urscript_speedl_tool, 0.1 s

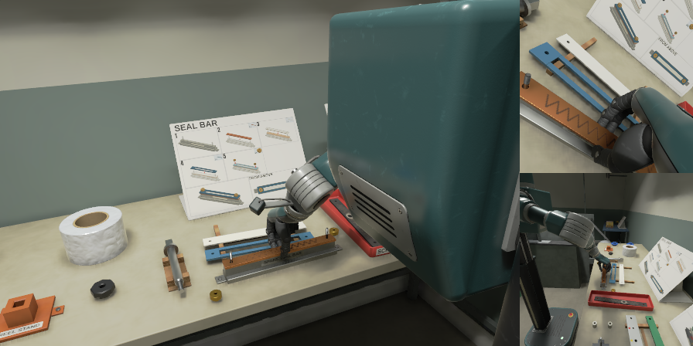R 25 484 718, -2 100 -1, -37 1 93, 23, tips 16 28 124, 24 66 125, 7 66 125, -10 43 56, -22 42 51. Camera 526, -2 37 93, 100 5 0

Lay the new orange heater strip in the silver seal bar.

speedl(in_tool([0.000, 0.000, 0.000, 0.00, 0.00, 0.00]), a=5)
rq_move(234)
set_thumb([0.000, 0.000, 0.000])
set_index([0.000, 0.000, 0.000])
set_middle([0.000, 0.000, 0.000])
set_ring([0.000, 0.000, 0.000])
set_little([0.000, 0.000, 0.000])
